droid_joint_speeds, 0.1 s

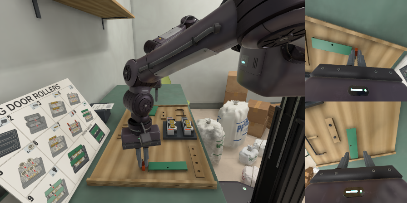R joints 112 36 -128 91 -65 17 -120, 531 -229 903, 0 0 -100, 99 -12 0, 44. L joints 105 36 -125 88 -64 12 63, 529 230 859, 0 1 -100, 98 20 0, 8. Torso joints 709. Base. Camera 459 624 1221, 7 -93 -36, -100 -7 -4

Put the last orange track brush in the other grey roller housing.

[0.00, 0.00, 0.00, 0.00, 0.00, 0.00, 0.00, 0.60, 0.08, 0.02, 0.03, 0.04, -0.08, 0.04, 0.00, 1.00, 0.001, 0.000, 0.000, 0.00]
